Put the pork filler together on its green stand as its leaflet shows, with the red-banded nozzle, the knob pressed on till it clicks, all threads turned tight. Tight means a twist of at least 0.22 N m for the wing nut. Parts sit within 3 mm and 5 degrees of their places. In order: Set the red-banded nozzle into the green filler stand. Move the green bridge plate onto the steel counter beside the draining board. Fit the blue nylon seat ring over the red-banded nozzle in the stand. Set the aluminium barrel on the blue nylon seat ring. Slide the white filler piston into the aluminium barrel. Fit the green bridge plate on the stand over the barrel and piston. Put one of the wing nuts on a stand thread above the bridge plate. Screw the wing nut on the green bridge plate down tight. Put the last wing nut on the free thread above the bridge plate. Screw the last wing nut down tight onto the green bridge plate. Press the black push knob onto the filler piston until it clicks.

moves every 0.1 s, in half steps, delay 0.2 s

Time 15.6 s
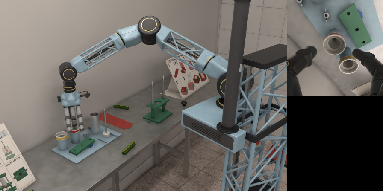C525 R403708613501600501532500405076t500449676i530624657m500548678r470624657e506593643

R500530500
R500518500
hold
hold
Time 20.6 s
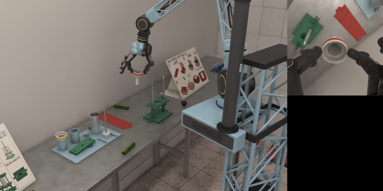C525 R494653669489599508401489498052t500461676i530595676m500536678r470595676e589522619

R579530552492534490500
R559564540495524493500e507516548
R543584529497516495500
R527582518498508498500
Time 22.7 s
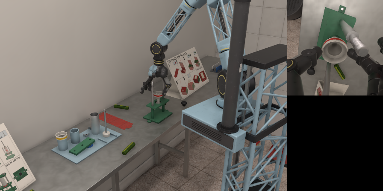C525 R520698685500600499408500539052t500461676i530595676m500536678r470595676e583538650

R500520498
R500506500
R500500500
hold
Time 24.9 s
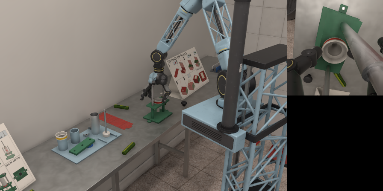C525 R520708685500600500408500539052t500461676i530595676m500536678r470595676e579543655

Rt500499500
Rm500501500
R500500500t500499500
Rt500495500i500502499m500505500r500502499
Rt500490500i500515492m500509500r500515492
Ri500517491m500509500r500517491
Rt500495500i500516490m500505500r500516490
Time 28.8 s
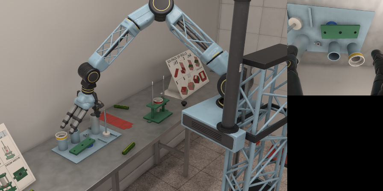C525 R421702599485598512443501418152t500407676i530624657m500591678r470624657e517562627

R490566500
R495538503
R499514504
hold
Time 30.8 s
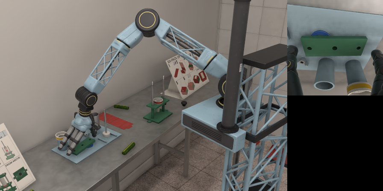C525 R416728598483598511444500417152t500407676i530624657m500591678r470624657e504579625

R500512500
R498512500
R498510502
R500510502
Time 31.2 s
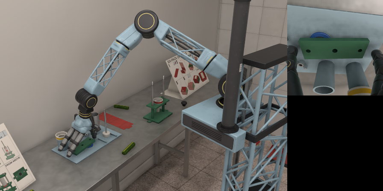C525 R416731598483598511444500417152t500407676i530624657m500591678r470624657e502580625

R500510502
R500512502
R498512502
R500498500
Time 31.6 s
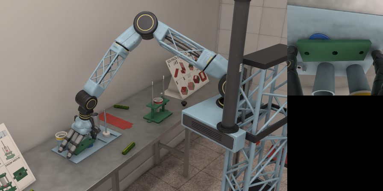C525 R415733598483598511444500417152t500407676i530624657m500591678r470624657e501582625

hold
hold
hold
hold
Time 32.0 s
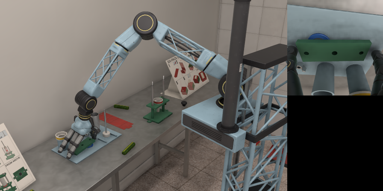C525 R415733598483598512444501417152t500407676i530624657m500591678r470624657e501582624

hold
Rt500502500m500498500
Rt500505500m500495500
Rt500506500
Rt500506500m500496499
Rt500506501m500496500
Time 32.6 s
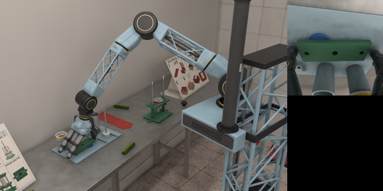C525 R415733598483598512444500417152t500409675i530624657m500587678r470624657e501582625

Rt500506501m500495500
Rt500506501m500495500
Rm500495500
Rt500505501m500501500
Rt500505500
Rt500504502i500499500m500493502r500499500
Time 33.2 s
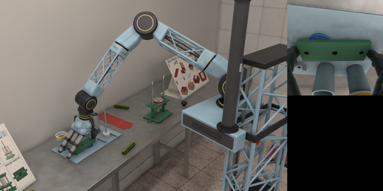C525 R415733598483598512444501417143t500414675i530624657m500580678r470624657e501582624

Rt500510503i500494505m500481503r500494505
Rt500517505i500493506m500472503r500493506
Rt500519505i500492506m500473503r500492506
Rt500520504i500492506r500492506
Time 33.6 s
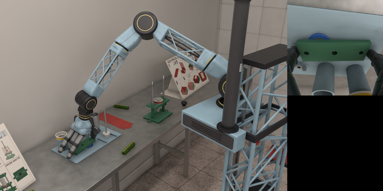C525 R415733598483598512444501417140t500415675i530622659m500578679r470622659e501582624

Ri500492506m500474503r500492506
Ri500492505r500492505
Rt500518504i500492505m500473503r500492505
Ri500492505r500492505
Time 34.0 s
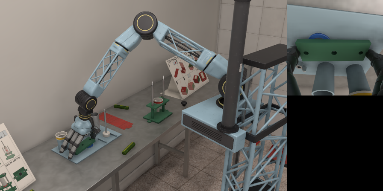C525 R415733598483598512444501417138t500416676i530613666m500577679r470613666e501582624

Ri500492505r500492505
R502494500i500492504r500492504
R504482499
R507468495t500519504i500495502r500495502
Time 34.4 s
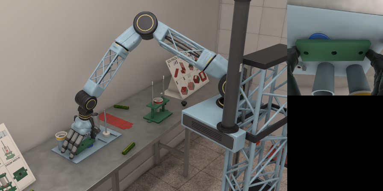C525 R415733598483598512444501417138t500416676i530603672m500577679r470603672e501582624

R513458488
R531456469
R549462451
R569478428e516454458
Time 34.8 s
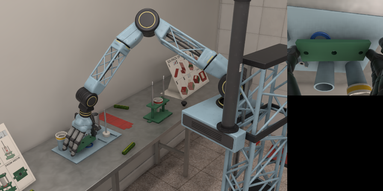C525 R417728597483598511444500417138t500416676i530596675m500577679r470596675e504578624

R580498418e508462449
R579516420500500498500e499472443
R567524432e492486445
R548530452
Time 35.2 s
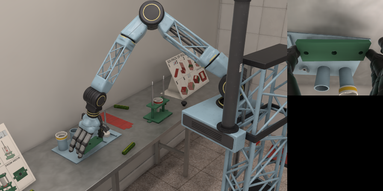C525 R430723583482598511444499417138t500416676i530596676m500577679r470596676e507568616

R530528473
R513516488
R505504497
hold
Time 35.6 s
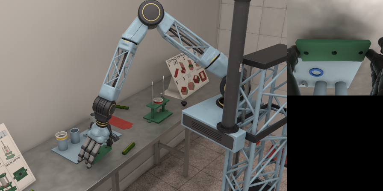C525 R440729572482598512444500417138t500416676i530596676m500577679r470596676e505566606

hold
R500502500
R500506500500500498500
R500510500
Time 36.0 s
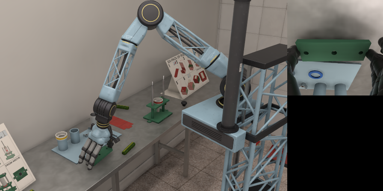C525 R441730572483598512444500417138t500416676i530596676m500577679r470596676e505566606

R500510500
R500508500502498500500
R500508500
R500508500500500500500
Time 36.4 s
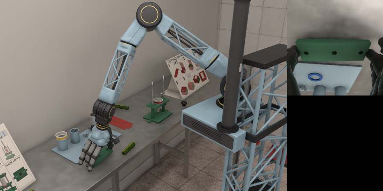C525 R441732572484598512444501417138t500416676i530596676m500577679r470596676e504568605

R502508500
R502508500
R500510498
R500510500
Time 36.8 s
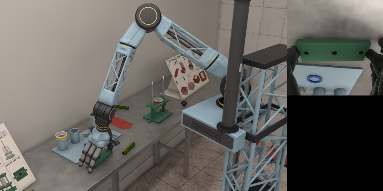C525 R441734572484598512445501417138t500416676i530596676m500577679r470596676e503569605

R500498500
hold
hold
hold
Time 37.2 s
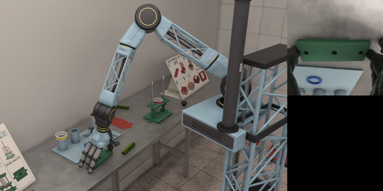C525 R441735572484598512445501417138t500416676i530596676m500577679r470596676e502570604

hold
hold
Rt500511503m500484503
Rt500502501m500497501
R502496500t500499500m500501500
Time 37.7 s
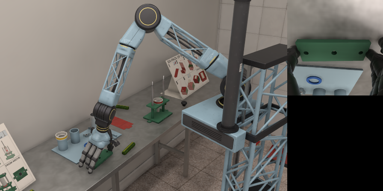C525 R441735572483598512445501417138t500416676i530596676m500577679r470596676e502570604

hold
Rt500499500
Rm500501500
Rt500496500m500504500
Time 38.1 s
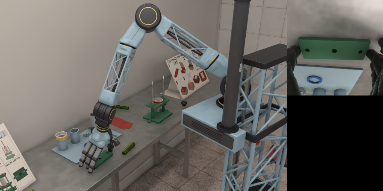C525 R441734572483598512445501417142t500414676i530596676m500579678r470596676e502569604

Rt500494500i500513493m500511500r500513493
Ri500517491r500517491
Ri500517490r500516490
R500498500i500515489r500515489
R500484500i500513490r500513490
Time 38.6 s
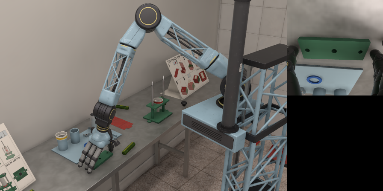C525 R441734572483598512445501417152t500408675i530606671m500590678r470606671e502569604

R500466502r500509493
R502458500i500505496r500505496
R500460500
R500476500i500501499r500502499
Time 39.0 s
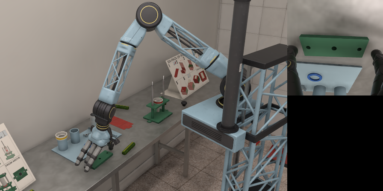C525 R441731572483598512445501417152t500407675i530623659m500591678r470622659e504567605

hold
hold
hold
R491486516498498498500t500502500m500499500
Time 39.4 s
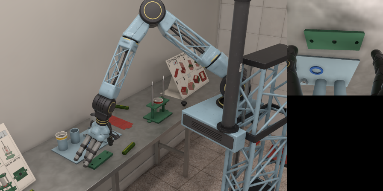C525 R441725572483598512445501417152t500408676i530624657m500591678r470625657e507564606

R477472536497498495500t500505500m500495500
R462460560495496493500t500508500m500492500
R453454572494494491500t500510500m500491500
R442452584490492488500t500511500m500490499e518536605
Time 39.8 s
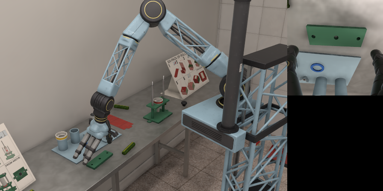C525 R439723575485598511445501416152t500410676i530625657m500588679r470625657e508564611

R438456596489490484500t500509500m500490500
R441476590489490484500t500507500m500490500
R451496574492492488500t500506500m500490500
R466518548495496493500t500506500m500489500
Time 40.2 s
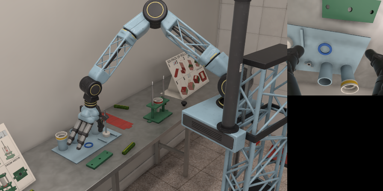C525 R429714590492600506450501414133t500421676i530625657m500577678r470625657e512570631

R480532529t500507500m500489500
R493528513t500507500m500489500
Rt500508500m500489500
Rt500508500m500489500
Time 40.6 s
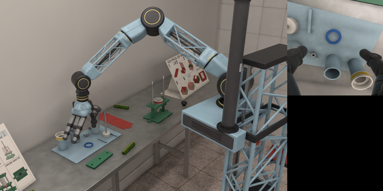C525 R420716604501600500454500411110t500429676i530625657m500562678r470625657e510581639

Rt500509500m500489500
Rt500509500m500489500
Rt500509500m500489500
Rt500509500m500495500
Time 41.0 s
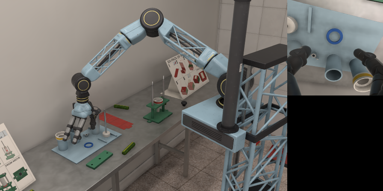C525 R420717604500600500454500411088t500438676i530625657m500549678r470625657e509581639

Rt500509500m500496500
Rt500509499
R500506498t500510499
R505526497t500501499m500497499
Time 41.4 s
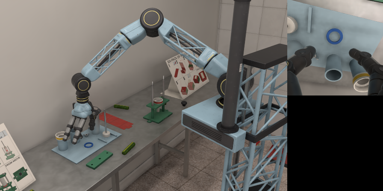C525 R420717604500600500454500411070t500448677i530625657m500541678r470625657e509581639

R509542496t500504499i500497503m500490498r500498502
R511546496t500502500i500501500m500499500r500500499e490524508
R509538496t500505500m500502500e494520509
R504522499i500501499m500505501e495512503
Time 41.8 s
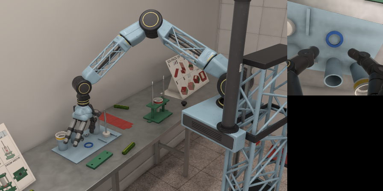C525 R421722604500600500454500411059t500454675i530624657m500536678r470624657e508584639

Rr500503497e500502500
Rr500503497
R502498500r500503497
R502502500t500501500
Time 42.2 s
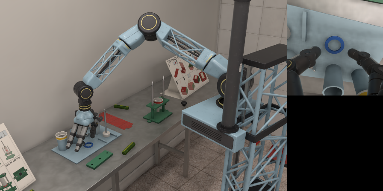C525 R422728603500600500454500411057t500458676i530624658m500538678r470620661e507587640

R500506500i500502498r500503497
R500510500r500506495
R500510500
R500510500r500507493
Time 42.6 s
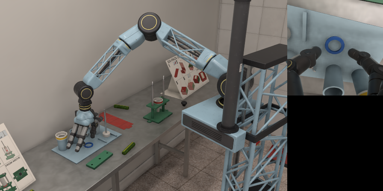C525 R422728603500600500454500411056t500459676i530623658m500538678r470618663e507587640

R500512500r500503497
R500512500r500502498
R500512500
R500512500r500504496
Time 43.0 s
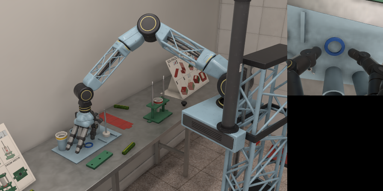C525 R422730603500600500454500411056t500459676i530623659m500538678r470622659e506588640

R500512500
R500510498
R500500500r500504496
hold
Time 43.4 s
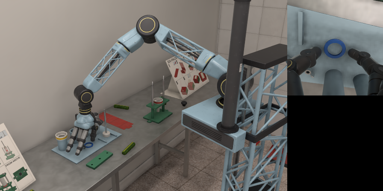C525 R422733603500600500454501411056t500459675i530623659m500538678r470622659e505590639

Rt500501501
hold
hold
hold
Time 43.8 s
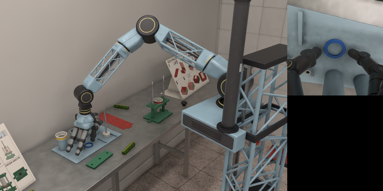C525 R422733603500600501454501411056t500459676i530623659m500538678r470622660e505590639

Rt500502500i500502498m500499500r500503497
R502500498t500505500m500495500
Rt500506500
Rm500495500
Rt500506500m500495500
Rt500506500m500495500
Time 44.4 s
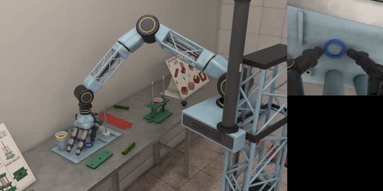C525 R422733603500600501454501411048t500463676i530622659m500534678r470621660e505590639

Rt500506500m500495500
Rt500506500m500495500
Rt500506500m500495500
Rt500507499m500495500
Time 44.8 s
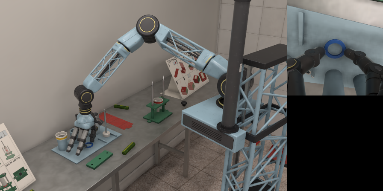C525 R422733603500600501454501411038t500467676i530622659m500529678r470621660e505589639

Rt500503499m500498499
Rt500506498i500501499m500492498r500502498
R500502500t500508498i500497502m500489497r500498501
Rt500508498i500494505m500489497r500495504
Rt500507498i500493505m500489497r500495504
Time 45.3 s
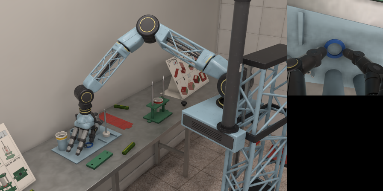C525 R422733603500600500454500411031t500471676i530622660m500525678r470620661e505589639

Ri500495504m500489496r500496503
Ri500496503r500497502
Rr500497502
R500496502
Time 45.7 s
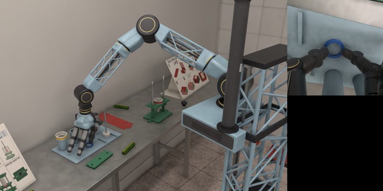C525 R422733603500600501454501411025t500475675i530610669m500524678r470612668e505589639

R502486502i500499501
R502470502
R502456500
R502432500
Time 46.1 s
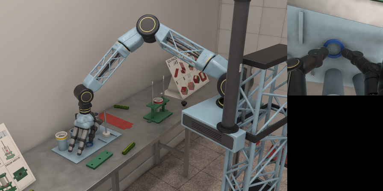C525 R422731603500600500454501411025t500475675i530609669m500523677r470606671e505589639

R504408503
R511384508498502500500e547436509
R519374516498504500500e559430512
R527370526500506500500e567424509
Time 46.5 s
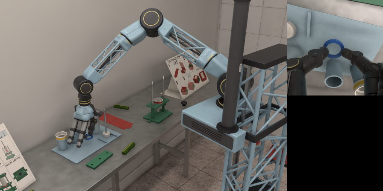C525 R422718603500600500454500411025t500474675i530608670m500523677r470606671e510580639

R535374529500510500500e575420505
R545380540501514504500e587416503
R556388548501518506500
R568404556500522510500
